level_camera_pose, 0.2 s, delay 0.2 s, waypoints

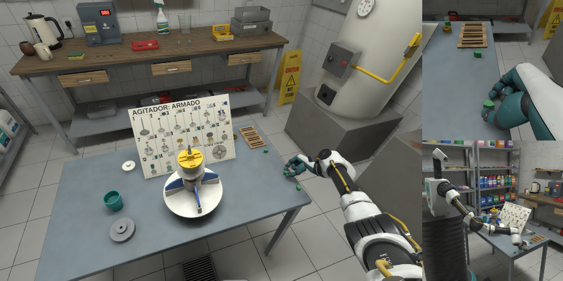R 340 712 542, -55 84 5, 8 0 100, 11, tips 15 29 125, 15 65 126, 6 43 75, -10 40 66, -21 39 60. Base. Head -18 42. Camera 733, 1 70 72, 100 -1 0
R585678386445584505508500600011t500500500i500500500m500500500r500500500l500500500 B500500500 E500500

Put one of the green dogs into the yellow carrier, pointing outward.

R584678386446584505508500600011i500501500m500500499 B500499500
